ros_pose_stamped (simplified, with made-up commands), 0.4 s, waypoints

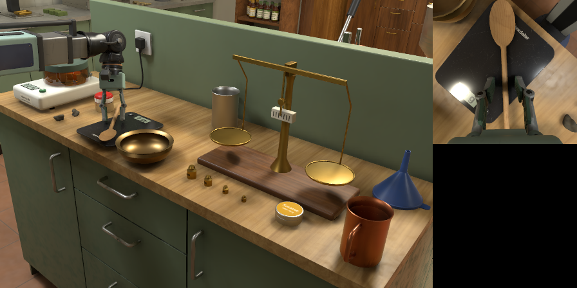R 555 -88 38, -26 -27 -93, -68 74 -3, 40. Base. Camera -241 -1130 567, 71 56 -43, 63 -77 3
pose: {position: {x: 0.5545, y: -0.0878, z: 0.0380}, orientation: {x: 0.355, y: -0.915, z: 0.082, w: 0.175}}
gripper: {position: 0.0403}
base: {forward: 0.0000, left: 0.0000, turn_left: 0.000}

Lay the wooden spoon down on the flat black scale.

pose: {position: {x: 0.5617, y: -0.0817, z: 0.1471}, orientation: {x: 0.354, y: -0.914, z: 0.084, w: 0.176}}
base: {forward: 0.0000, left: 0.0002, turn_left: 0.000}
